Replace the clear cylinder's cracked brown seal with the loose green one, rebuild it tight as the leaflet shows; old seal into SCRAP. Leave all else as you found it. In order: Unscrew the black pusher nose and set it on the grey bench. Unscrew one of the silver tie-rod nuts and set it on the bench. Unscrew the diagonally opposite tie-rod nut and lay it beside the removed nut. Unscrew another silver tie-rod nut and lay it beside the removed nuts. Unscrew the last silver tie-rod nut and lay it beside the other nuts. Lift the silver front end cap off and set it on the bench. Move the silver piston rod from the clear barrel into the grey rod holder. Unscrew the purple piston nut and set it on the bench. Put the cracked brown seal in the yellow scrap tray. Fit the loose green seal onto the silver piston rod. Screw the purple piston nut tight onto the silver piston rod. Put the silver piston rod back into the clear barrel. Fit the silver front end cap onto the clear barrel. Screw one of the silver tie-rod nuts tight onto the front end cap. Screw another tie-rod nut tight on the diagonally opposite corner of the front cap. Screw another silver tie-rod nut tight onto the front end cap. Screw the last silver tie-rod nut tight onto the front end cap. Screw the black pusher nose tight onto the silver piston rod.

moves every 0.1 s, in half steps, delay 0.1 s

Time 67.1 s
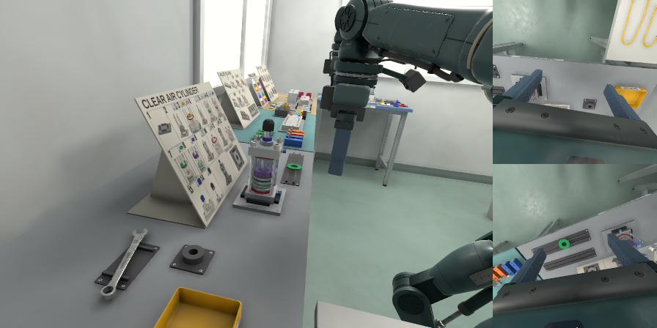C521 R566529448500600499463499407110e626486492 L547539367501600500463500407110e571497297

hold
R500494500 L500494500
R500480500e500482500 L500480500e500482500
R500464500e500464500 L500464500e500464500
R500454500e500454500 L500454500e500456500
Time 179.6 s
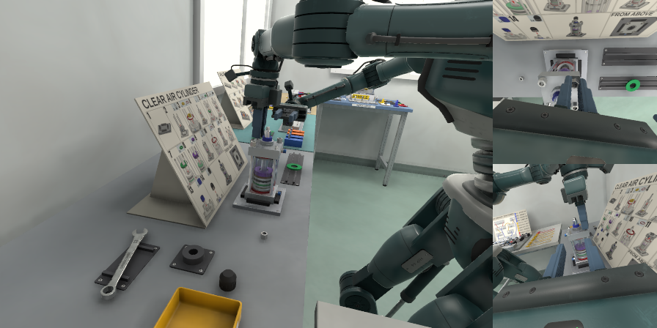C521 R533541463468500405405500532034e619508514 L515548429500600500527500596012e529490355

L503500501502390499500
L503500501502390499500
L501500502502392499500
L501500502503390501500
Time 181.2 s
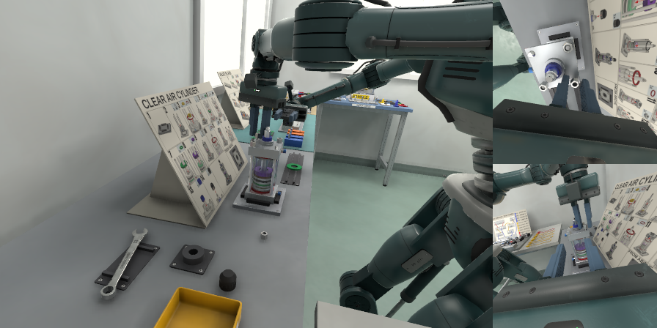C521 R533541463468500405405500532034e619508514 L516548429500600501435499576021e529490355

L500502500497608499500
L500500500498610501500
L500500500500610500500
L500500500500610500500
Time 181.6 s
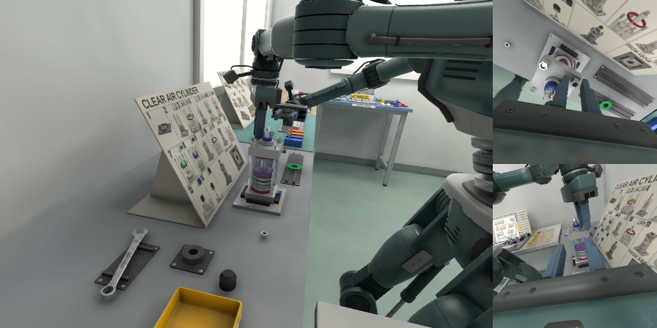C521 R533541463468500405405500532034e619508514 L516548429500600501523499597021e529490355

L500500500498610501500
L500500500498608501500
L500500500497610499500
L500500500498610501500
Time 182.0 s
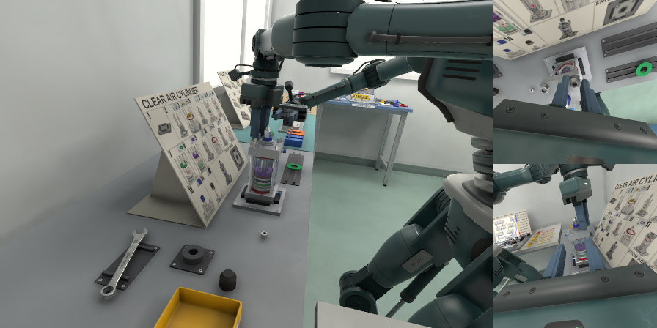C521 R533541463468500405405500532034e619508514 L516548429500600500582500557021e529489355

L500500500500608500500
L500500500500610500500
L498500501498610501500
L500500500498608501500
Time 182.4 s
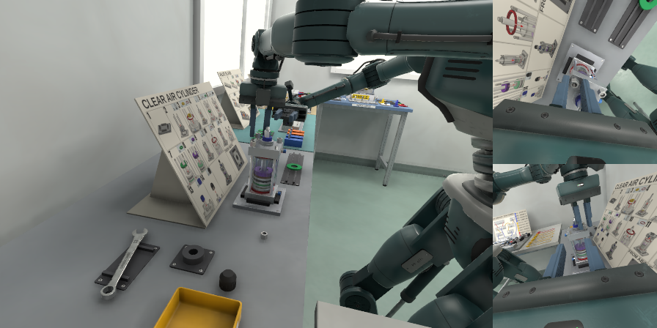C521 R533541463468500405405500532034e619508514 L515548429500600501597500477021e529489355

L500500500497608499500
L500500500497610499500
L500500500498602501500
L500498500500564500500
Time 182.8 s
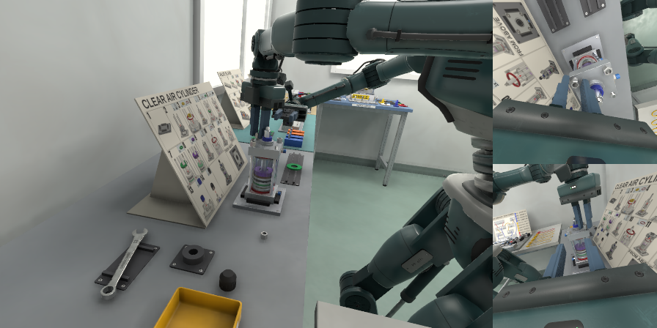C521 R533541463468500405405500532034e619508514 L515548429500600500545500411021e529488355

hold
L500500500
hold
L500500500500500500479
hold
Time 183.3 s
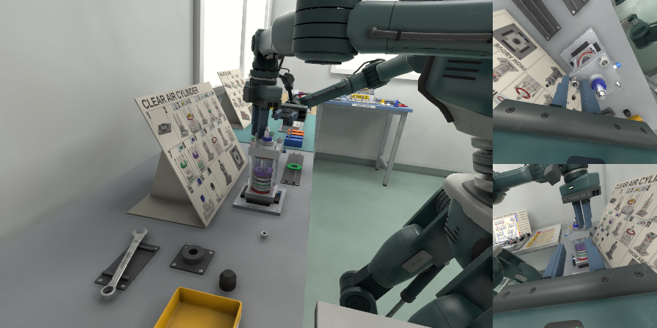C521 R533541463468500405405500532034e619508514 L515548429500600500542500409021e529488355

hold
hold
L500500500500492500500
L500500500500454500500
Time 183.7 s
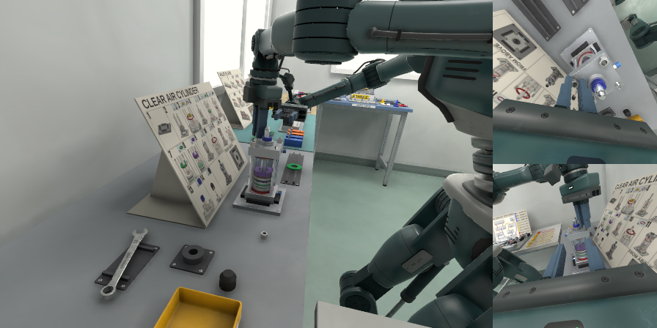C521 R533541463468500405405500532034e619508514 L515548429500600500543500410012e529488355

L500500500500414500500
L500500500503396501500
L500500500503392501500
L500500500502392499500
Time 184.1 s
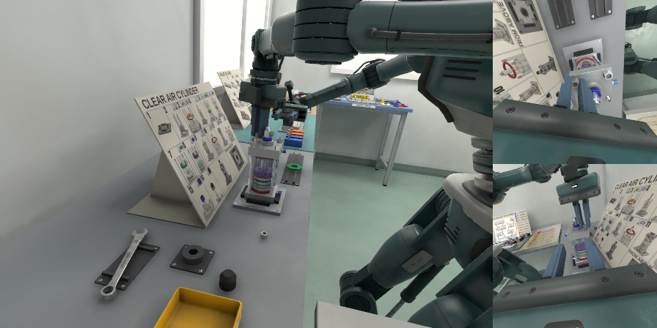C521 R533541463468500405405500532034e619508514 L515548429500600500588500453012e529489355

L500500500502392499500
L500500500501394502500
L500500500501392502500
L500500500503392501500
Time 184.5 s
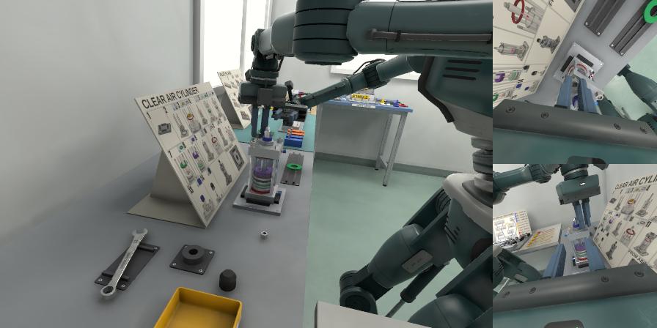C521 R533541463468500405405500532034e619508514 L515548429500600500595500533012e529489355

L500502500503392501500
L500502500501392502500
L500502500500394500500
L500500500502392499500
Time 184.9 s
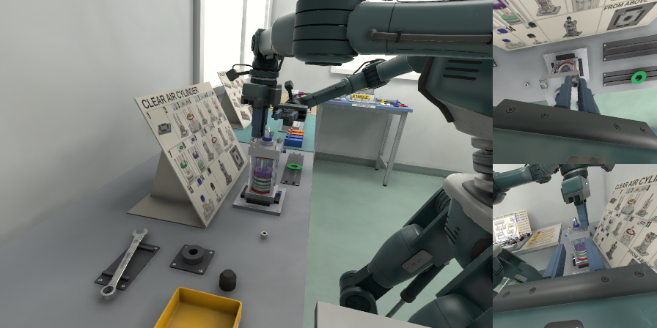C521 R533541463468500405405500532034e619508514 L515548429500600500540500592012e529489355

L500500500503392501500
L501500502501392502500e502512499
L501500502502392499500
L500500500502394499500
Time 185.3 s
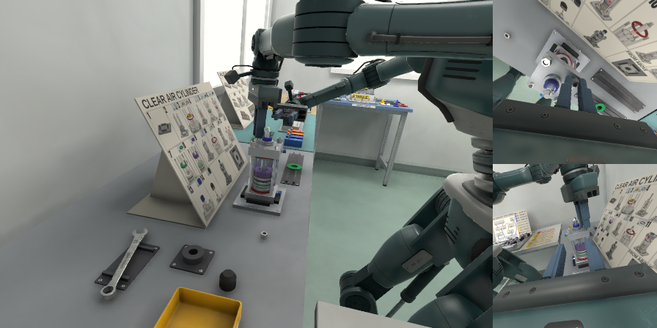C521 R533541463468500405405500532034e619508514 L515548429500600500460500591012e529491355

L500500500501400502500
L500498500501438502500
L500496500500480500500
L500496500
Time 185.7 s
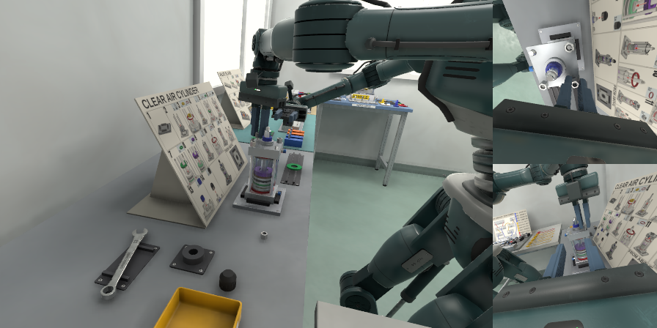C521 R533541463468500405405500532034e619508514 L515548429500600500416500555012e529491355

hold
hold
L500492500
L500480500500506500500
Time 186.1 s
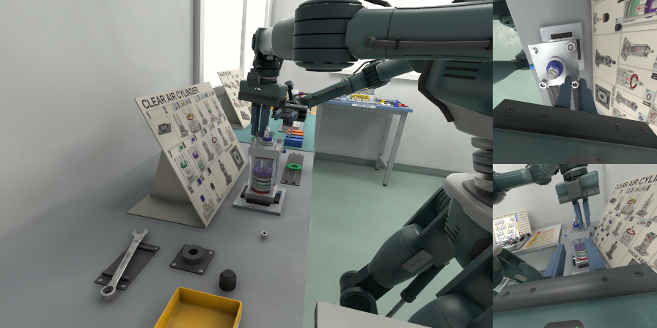C521 R533541463468500405405500532034e619508514 L516547429500600500416500554012e529490355

L501458497500524500500
L501442486500546500500
L503452446499564498500
L507476408499574498500
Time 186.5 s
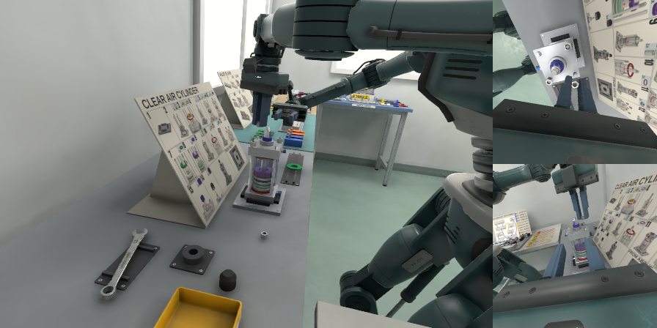C521 R533541463468500405405500532034e619508514 L516537427500600500433499574012e527485349

L508492389499576498500
L510502383497576499500
L510514383497580499500
L509528386497584499500
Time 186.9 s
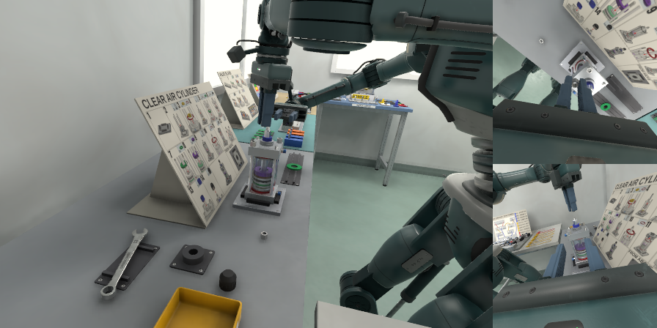C521 R533541463468500405405500532034e619508514 L517536399499600501493499600012e525486324

L505548395497586499500
L504568407497588499500
L503586426497586499500
L500598441499582498500
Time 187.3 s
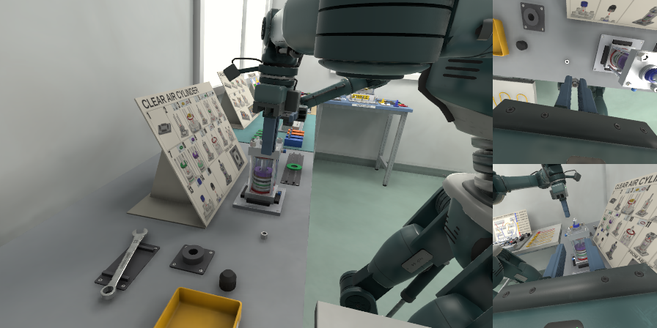C521 R533541463468500405405500532034e619508514 L518548380499600500549500587012e529492304

L498606451499580498500
L498608458498576501500
L497606465498572501500
L497600474500568500500
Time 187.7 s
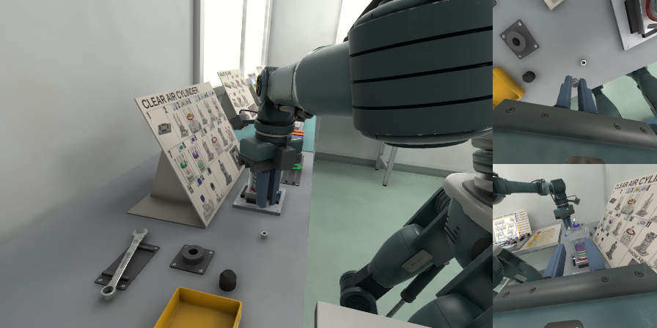C521 R533541463468500405405500532034e619508514 L518574369500600500592500539012e533502298

L500578487500546500500e504522500
L500554496500524500500
L500530500
L500518500
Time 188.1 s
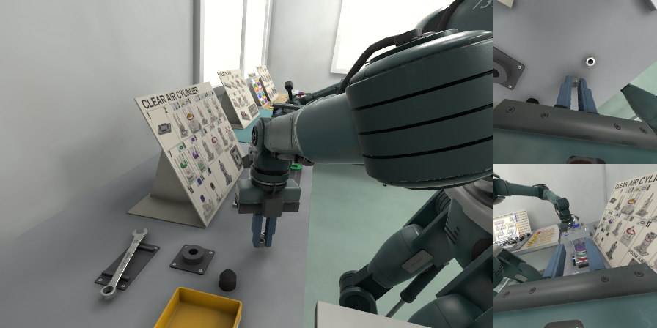C521 R533541463468500405405500532034e619508514 L518587368501600500599499517012e533506299

L500508500
hold
L500504500500500500500
hold
L500500500
hold
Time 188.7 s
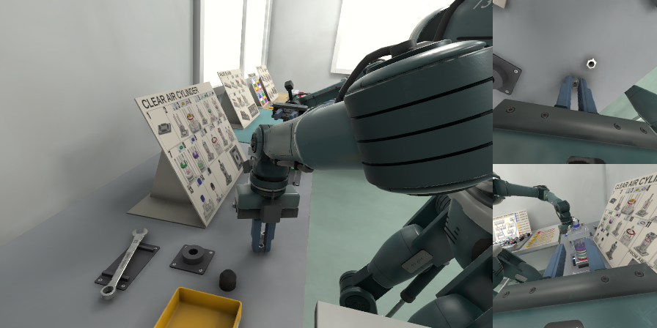C521 R533541463468500405405500532034e619508514 L518588368500600500599500517012e533506299

hold
hold
L500500500500500500510
L500500500500500500509
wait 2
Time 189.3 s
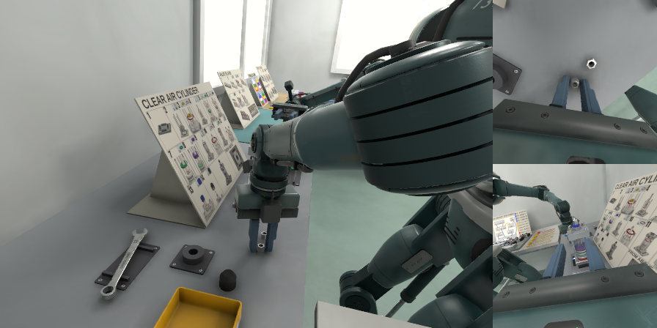C521 R533541463468500405405500532034e619508514 L517588368500600500599500517021e533506299

L500498500
L500480500500506500500
L503454501500516500500
L502424508500534500500
L501398518500552500500
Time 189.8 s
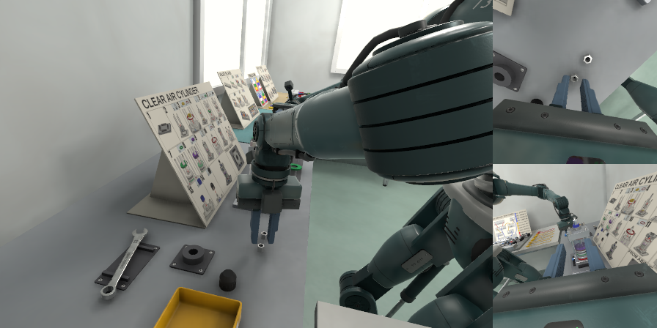C521 R533541463468500405405500532034e619508514 L518578368500600500600500503021e533501297

L502386529500568500500
L503388539499580498500
L504390550497588499500
L505396556498590501500
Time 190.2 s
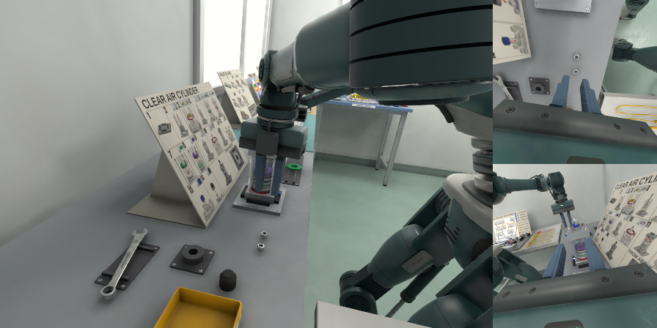C521 R533541463468500405405500532034e619508514 L519550378500600500580500439021e529489302

L509410572500594500500
L515426587499598498500
L519448603497600499500e483468600
L524470612498596501500
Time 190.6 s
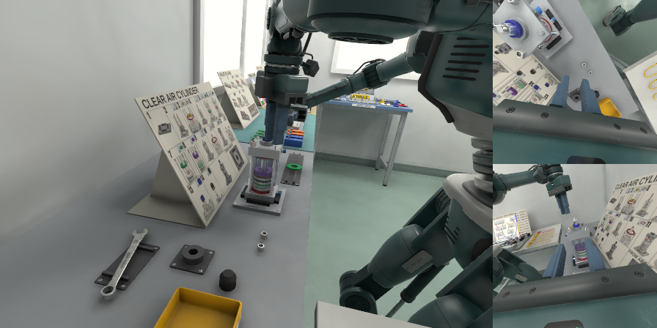C521 R533541463468500405405500532034e619509514 L522536398500600500517500401021e525481320

L526486616500592500500
L528498615500588500500
L526516602500584500500
L520532583500582500500
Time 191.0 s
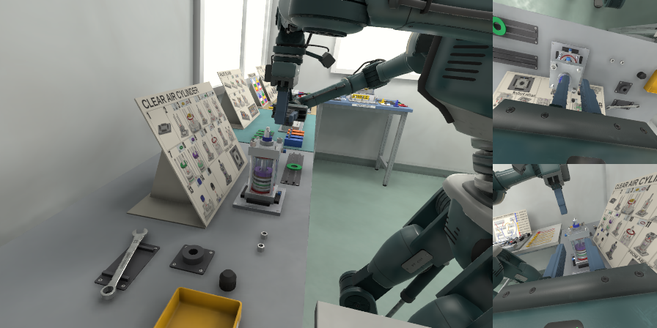C521 R533541463468500405405500532034e619508514 L528536420500600499459500409021e526481344

L511538549501562502500
L502534517501536502500
L498522501502516499500
hold
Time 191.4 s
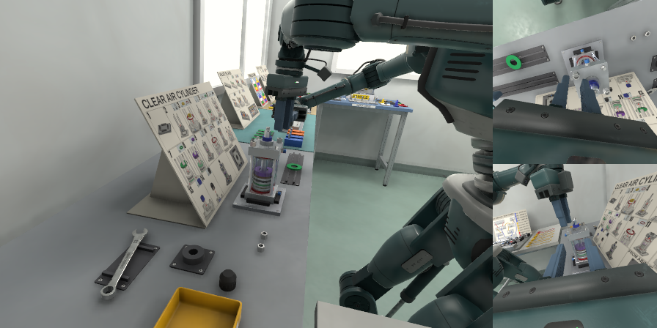C521 R533541463468500405405500532034e619509514 L530542426500600500432500427021e528485351

L499502498501500502500
hold
L500500500500500500500
hold
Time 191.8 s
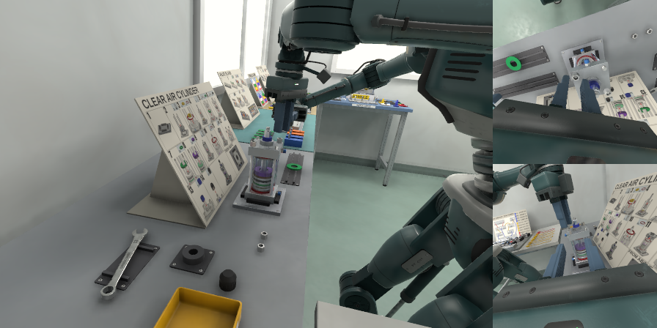C521 R533541463468500405405500532034e619509514 L529543426500600500432500427021e528485350

L500502500
L499514498
L499530498500502500500
L499534498
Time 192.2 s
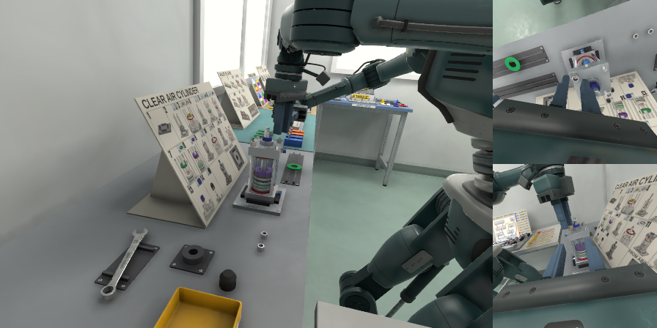C521 R533541463468500405405500532034e619509514 L529546426500600500431500427021e528487350

L499526498
L499514498
hold
hold
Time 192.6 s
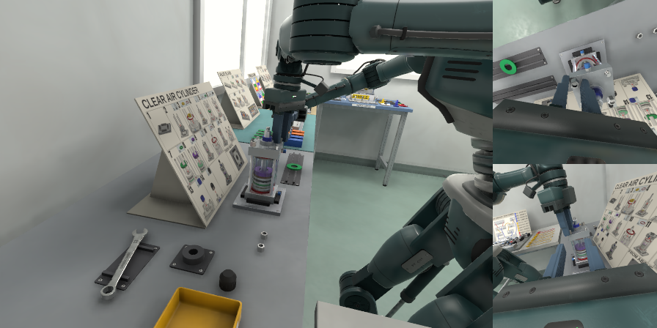C521 R533541463468500405405500532034e619509514 L529550426500600500431500427021e528488350

L500500500500500500479
hold
hold
hold
hold
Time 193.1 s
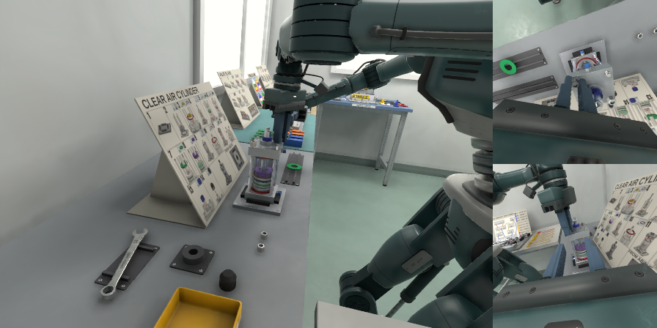C521 R533541463468500405405500532034e619509514 L529550426500600500431500427012e528489350

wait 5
L498500501500454500500
L498500501500406500500
L497500499500386500500
L497500499503386501500
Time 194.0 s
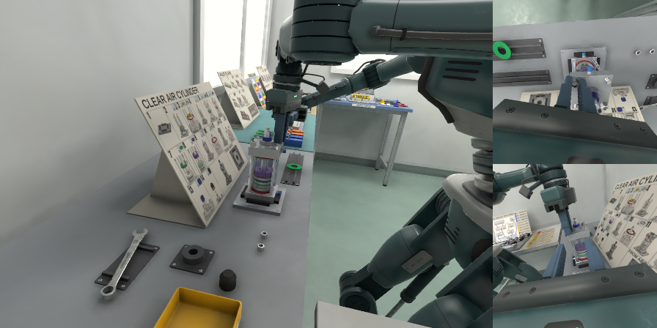C521 R533541463468500405405500532034e619509514 L529550426500600500470500405012e528489350

L497500499503388501500
L497500499501388502500
L499500498500386500500
L499500498501388502500
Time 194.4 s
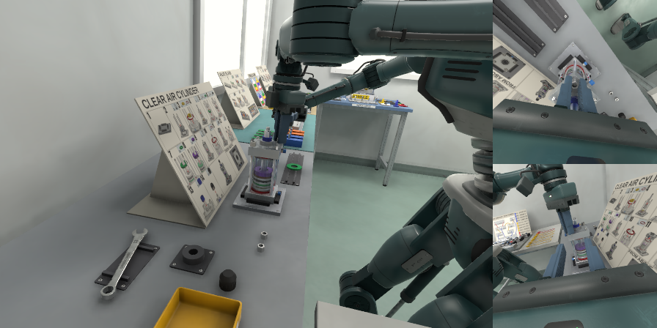C521 R533541463468500405405500532034e619509514 L529549426500600500562500422012e528489350

L499500498501388502500
L499500498503388501500
L499500498503386501500
L499500498500388500500
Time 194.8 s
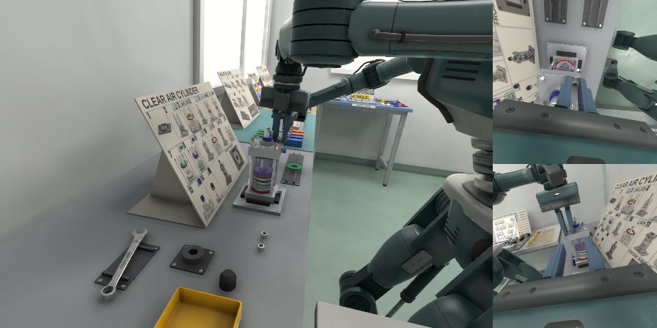C521 R533541463468500405405500532034e619509514 L529549426500600500599500485012e528490350

L499500498500388500500
L499500498501388502500
L499500498501386502500
L499500498501386502500
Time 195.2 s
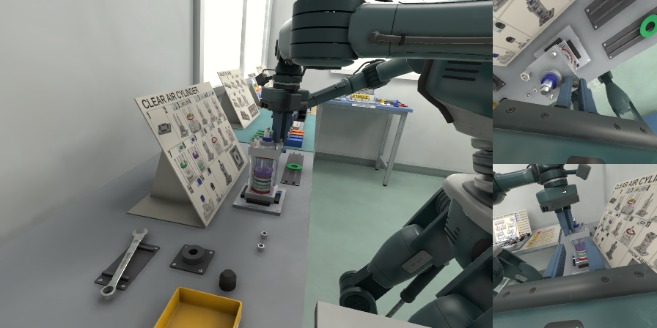C521 R533541463468500405405500532034e619509514 L529549426500600500576500565012e528490350

L499500498501386502500
L500500500501388502500
L500500500503388501500
L500500500503388501500
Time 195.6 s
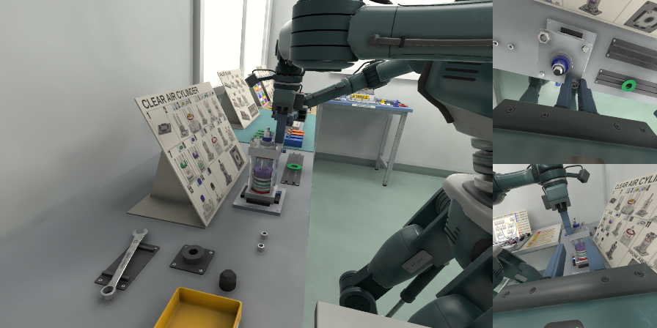C521 R533541463468500405405500532034e619509514 L529549426500600500499500600012e528491350

L500500500502388499500
L500500500502388499500
L500500500502386499500
L500500500503394501510e499496498
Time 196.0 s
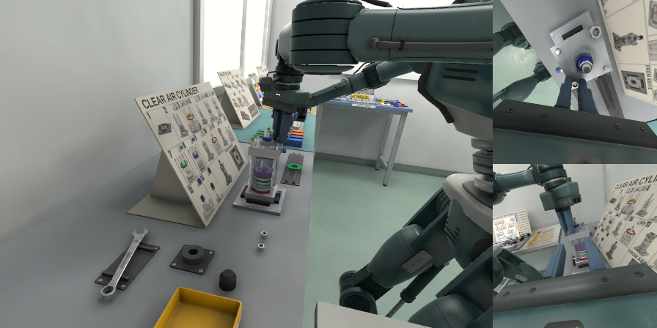C521 R533541463468500405405500532034e619509514 L529549426500600500424500565012e528492350

L500500500501434502509
L500500500500478500500
hold
L500500500500508500500
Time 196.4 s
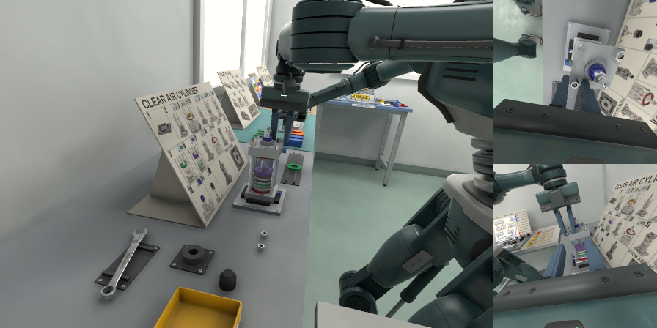C521 R533541463468500405405500532034e619508514 L529549426500600500404500530021e528491350

L500500500500548500500
L500498500500592500500
L500500500499612498500
L500500500497614499500
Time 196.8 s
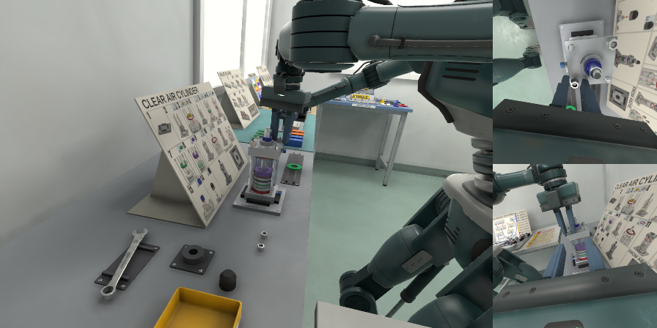C521 R533541463468500405405500532034e619508514 L529549426500600500428500570021e528491350

L500500500498614501500
L500500500500614500500
L500500500499616498500
L500500500498614501500
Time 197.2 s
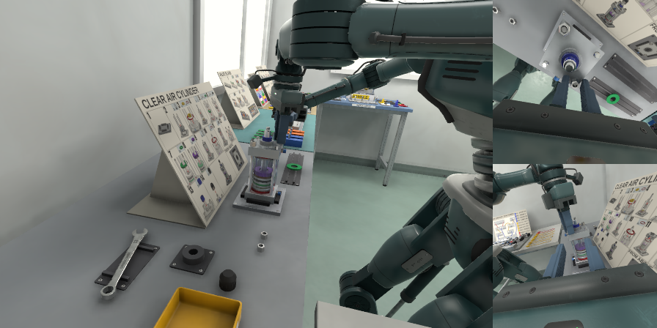C521 R533541463468500405405500532034e619508514 L529549426501600500519500598021e528490350

L501500502500614500500
L500500500500614500500
L499500498498614501500
L500500500498614501500
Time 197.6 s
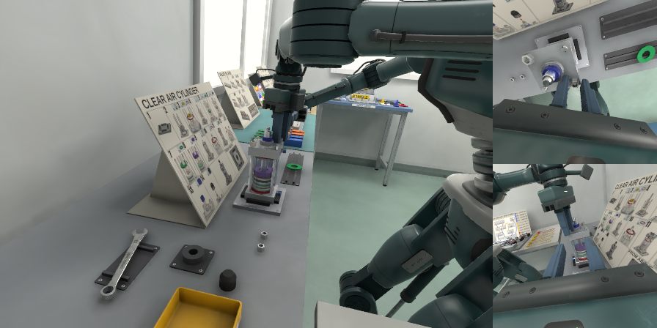C521 R533541463468500405405500532034e619508514 L529549426500600500581500558021e528489350

L501500502497614499500
L500500500499614498500
L500500500499614498500
L500500500500614500500
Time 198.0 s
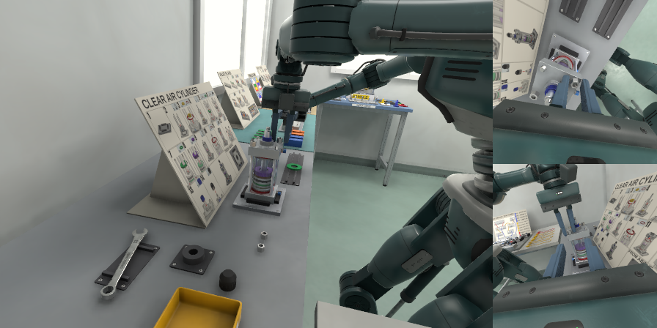C521 R533541463468500405405500532034e619508514 L529549426500600500594500465021e528489350

L500500500498616501500
L500500500498614501500
L500500500499614498500
L500500500499614498500
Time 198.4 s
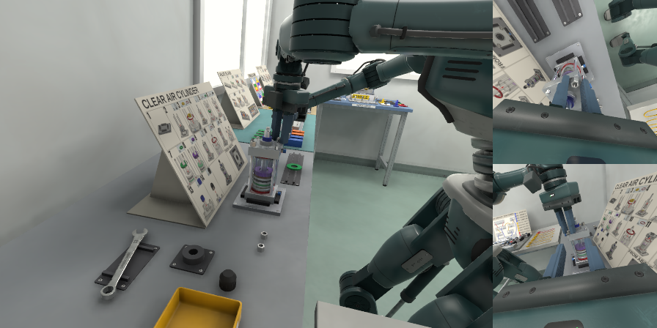C521 R533541463468500405405500532034e619508514 L529549426500600500544500410021e528488350

L500500500498614501500
L500500500498614501500
L500500500499616498500
L500500500499606498479
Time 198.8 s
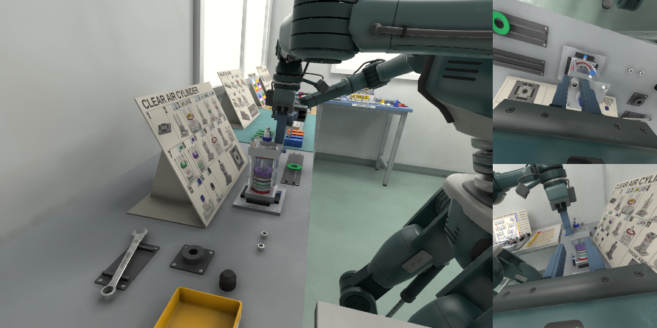C521 R533541463468500405405500532034e619508514 L529549426500600500459500409021e528488350

L500500500500564500500
L500500500500522500500
hold
L500500500498492501500
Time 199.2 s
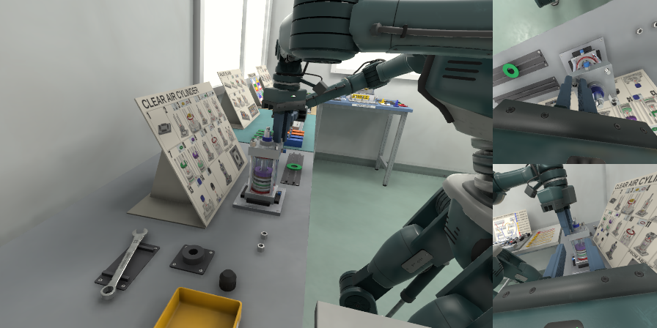C521 R533541463468500405405500532034e619508514 L529549426501600500426501433012e528488350

L500500500500450500500
L500500500500408500500
L500500500501390502500
L500500500501386502500
